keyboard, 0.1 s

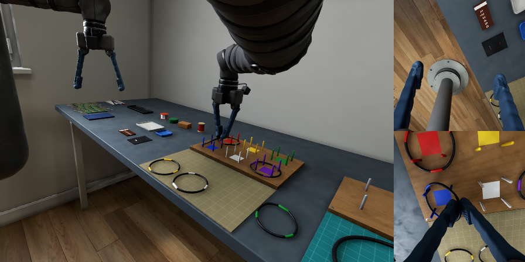R 107 226 664, 0 100 0, 72 0 -70, 3. L -323 91 684, 1 100 0, 99 -1 16, 124. Camera 301, 2 31 95, 100 -8 0

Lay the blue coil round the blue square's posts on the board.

R> d1 f7 x3
